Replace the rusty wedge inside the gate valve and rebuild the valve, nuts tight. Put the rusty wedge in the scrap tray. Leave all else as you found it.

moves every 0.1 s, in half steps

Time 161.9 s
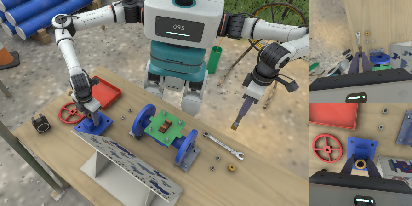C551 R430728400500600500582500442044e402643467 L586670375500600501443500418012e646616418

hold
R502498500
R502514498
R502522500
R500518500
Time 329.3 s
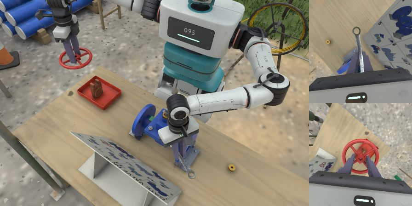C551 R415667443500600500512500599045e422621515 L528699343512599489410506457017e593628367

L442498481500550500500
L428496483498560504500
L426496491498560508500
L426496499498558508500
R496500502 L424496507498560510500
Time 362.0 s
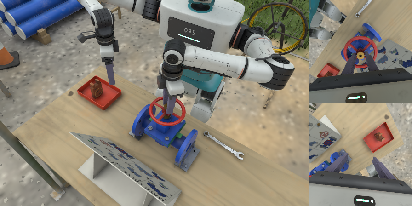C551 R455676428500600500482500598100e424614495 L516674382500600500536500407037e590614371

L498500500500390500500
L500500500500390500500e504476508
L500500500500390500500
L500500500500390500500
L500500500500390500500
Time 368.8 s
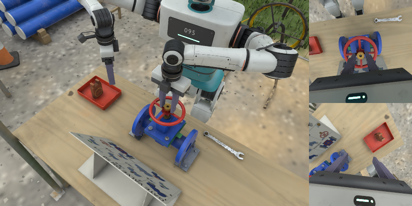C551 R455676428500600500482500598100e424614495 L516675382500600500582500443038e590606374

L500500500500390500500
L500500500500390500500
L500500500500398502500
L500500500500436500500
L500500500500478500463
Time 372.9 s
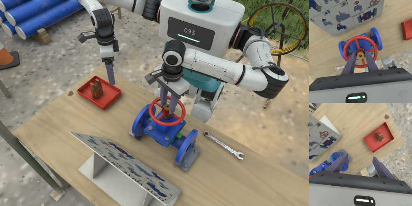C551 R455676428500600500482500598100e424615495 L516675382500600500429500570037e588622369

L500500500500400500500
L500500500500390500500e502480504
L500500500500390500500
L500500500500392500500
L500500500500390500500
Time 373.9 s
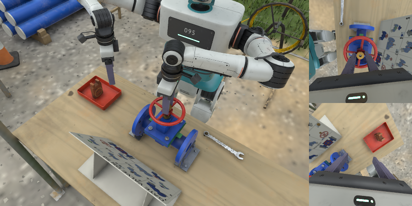C551 R455676428500600500482500598100e424615495 L516675382500600500472500404037e590614371

L500500500500392500500
L500500500500392502500
L500500502500390502500e504476508
L500500500500390500500
L500500500500390500500
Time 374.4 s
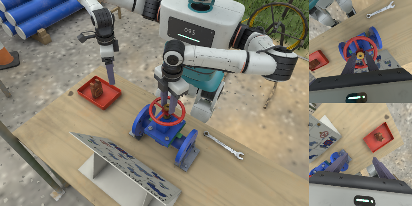C551 R455676428500600500482500598100e424614495 L516675382500600500569500427037e590608373

L500500500500390500500
L500498500500392500500
L500500500500392500500e500472514
L500500500500390500500
L500500500500390500500
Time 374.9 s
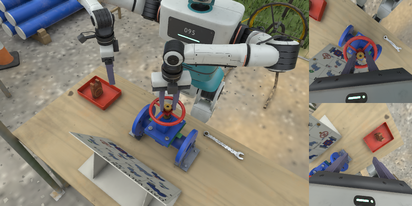C551 R455676428500600500482500598100e424615495 L516675382500600500598500522037e590602376

L500500500500414500500
L500500500500458500500
L500500500500490500463
L500500500
hold
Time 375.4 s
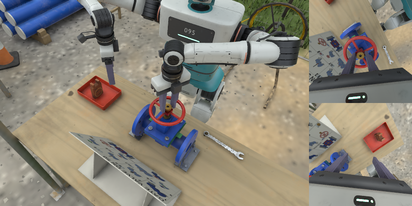C551 R455676428500600500482500598100e424614495 L516675382500600500587500549033e590600377

hold
hold
hold
L500500500500526500500
L500500500500572500500
L500500500500602500500
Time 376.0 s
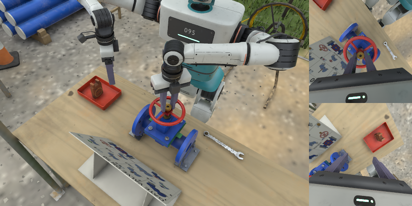C551 R455676428500600500482500598100e424615495 L516675382500600500597500525029e590602376

L500500500500610500500
L500500500500612500500
L500500500500612500500e500518492
L500500500500612500500
L500500500500612500500
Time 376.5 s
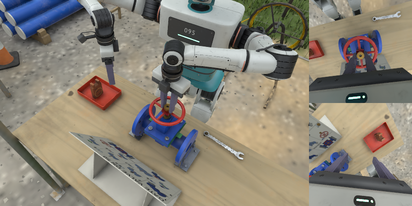C551 R455676428500600500482500598100e424615495 L516675382500600500570500429029e590608373

L500500500500612500500
L500500500500612500500
L500500500500612500500
L500500500500612500500e498512496
L500500500500612500500
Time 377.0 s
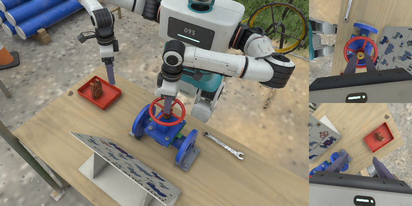C551 R455676428500600500482500598100e424615495 L516675382500600500472500404029e590614371

L500500500500612500500
L500500500500612500500
L500500500500612500500
L500500500500612500500
L500500500500612500500e496508498
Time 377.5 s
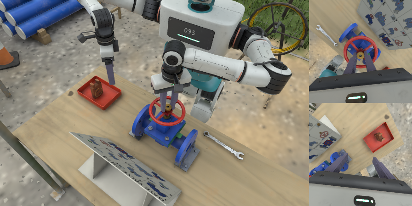C551 R455676428500600500482500598100e424615495 L516675382500600500403500478029e589619369

L500500500500614500500
L500500500500614500500
L500500500500612500500
L500500500500612500500
L500500500500612500500
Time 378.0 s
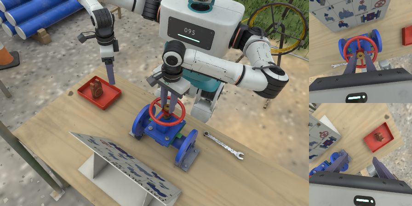C551 R455676428500600500482500598100e424614495 L516675382500600500433500574029e588622369

L500500500498612500500
L500500500498588500500e500502500
L502500500500546500500
hold
hold
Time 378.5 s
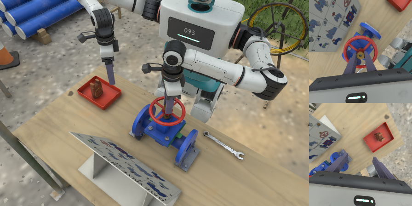C551 R455676428500600500482500598100e424615495 L516675382500600500487500599029e588624369

L500500500500502500517
hold
hold
hold
hold
hold
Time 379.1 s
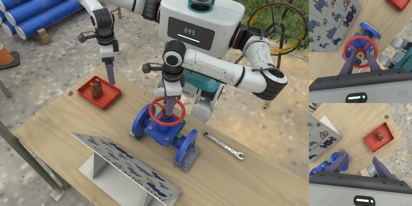C551 R455676428500600500482500598100e424615495 L516675382500600500488500599046e588624369

L500494500
L506468498500498500500
L518446494500492500540
L554458479500478500540e548472499
L589484463500464500540e594476496
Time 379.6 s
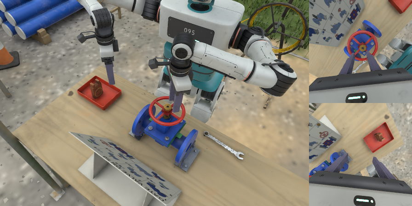C551 R455676428500600500482500598100e424615495 L521667380500600500480500598046e593619369

L609504456500456500540e614494498
L611514456500452500540e612510504
L609518456502454498529e608520510
L609518456502454498500e604522518
L611518456500454498500e600522526
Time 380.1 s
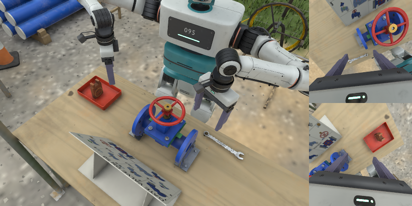C551 R455676428500600500482500598100e424614495 L554671366499600500437500577100e624622371

L611516456500454498500
L609516456500454498500
L607518456500456498500
L595516462500460498500
L578512469500466500500
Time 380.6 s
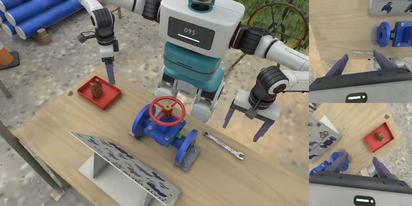C551 R455676428500600500482500598100e424615495 L582675355499600500411499546100e648629381

L544506481500482500500
L514502494500494498500
hold
hold
hold
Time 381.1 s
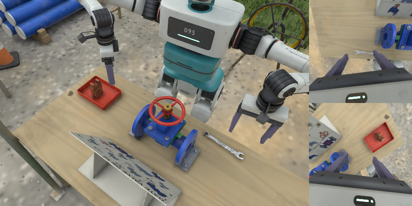C551 R455676428500600500482500598100e424614495 L586676354500600500409500541100e651630384

hold
hold
hold
hold
hold
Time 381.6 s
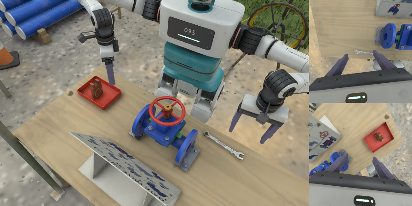C551 R455676428500600500482500598100e424614495 L586676354500600500409500541100e651630384

hold
hold
hold
hold
hold
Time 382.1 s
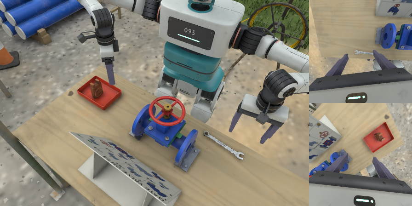C551 R455676428500600500482500598100e424614495 L586676354500600500409500541100e651630384

done
